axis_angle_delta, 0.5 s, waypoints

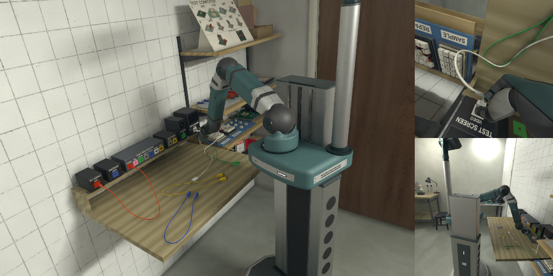R 8 -689 925, -13 -99 8, 11 -10 -99, 0, tips 15 38 124, 16 59 125, 7 45 63. Base. Camera 818 728 1589, -48 -78 -40, -82 56 -11

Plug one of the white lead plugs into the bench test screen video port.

position: 0.3 -0.2 0.3; rotation: -0.52 0.67 0.52 0.4; thumb: 0.1 1.3 -0.5; index: 0.2 -1.3 -0.5; middle: 0.0 0.0 0.0
